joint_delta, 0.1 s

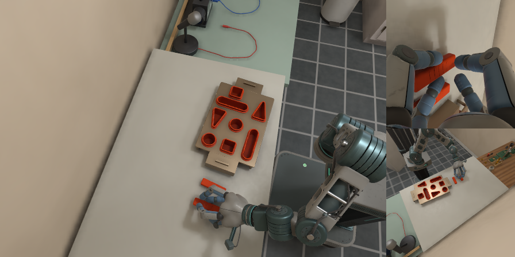R joints -15 -58 32 106 53 16 94, 587 370 48, 79 -4 -62, 39 -73 56, 33, tips 0 -30 157, 21 0 155, 0 22 155, -28 0 157. Torso joints 543. Base. Camera 584 532 961, 12 -41 -91, -95 -32 1

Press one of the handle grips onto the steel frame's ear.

R502498456505510524467496t500503499i500500500m500499500r505500498 B500500500
